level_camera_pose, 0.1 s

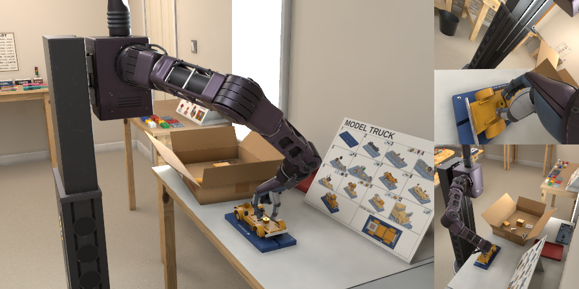R 125 509 1068, 0 100 1, -86 0 51, 24, tips 13 21 105, 19 57 106, 5 58 105, -9 34 55, -18 33 50. Base. Camera 575, 0 28 96, 100 1 0
R531627517500600501414500551024t500500500i500500500m500500500r500500500l500500500 B500500500

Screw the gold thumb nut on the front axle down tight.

R532629517500600501414500551022i500499500m500499500l501500500
